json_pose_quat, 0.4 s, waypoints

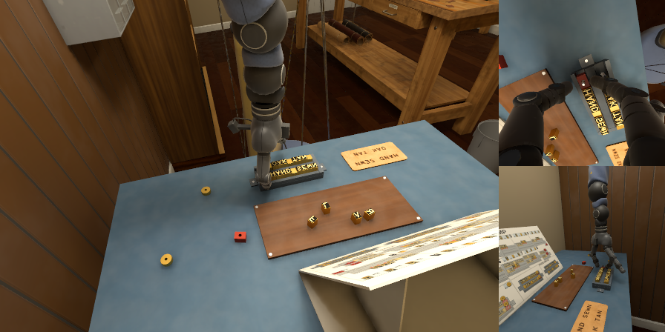R 167 -728 47, -2 -1 -100, -15 99 0, 80, tips 0 -28 178, 15 23 177, -15 125 156. Base. Camera 353 -1179 528, -34 65 -68, 92 38 -10
{"arm": {"position": [0.167, -0.728, 0.047], "rotation": [0.009, 0.074, -0.997, 0.003], "gripper": 0.080, "thumb": [0.000, -0.028, 0.178], "index": [0.015, 0.023, 0.177], "middle": [-0.015, 0.125, 0.156]}, "base": [0.000, 0.000, 0.000]}

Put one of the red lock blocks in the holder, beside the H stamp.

{"arm": {"position": [0.165, -0.727, 0.047], "rotation": [0.009, 0.075, -0.997, 0.003], "gripper": 0.073, "thumb": [0.000, -0.026, 0.178], "index": [0.015, 0.013, 0.180], "middle": [-0.015, 0.127, 0.155]}}
